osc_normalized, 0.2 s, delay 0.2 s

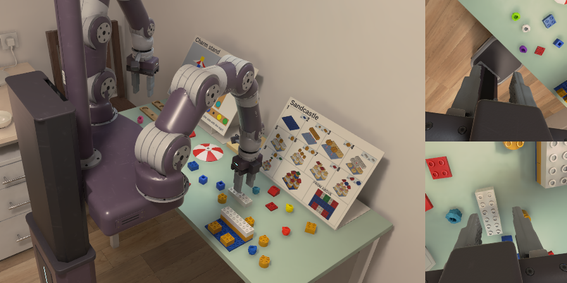R 453 -74 86, -2 -1 -100, -100 -2 2, 44. L 275 283 325, 1 0 -100, 57 -82 0, 41. Base. Camera -396 -916 1057, 53 64 -56, 80 -60 7

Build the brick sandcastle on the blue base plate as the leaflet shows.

[0.012, 0.014, -0.044, 0.000, 0.000, 0.000, 0.06, 0.000, 0.000, 0.000, 0.000, 0.000, 0.000, 0.12, 0.000, 0.000, 0.000]
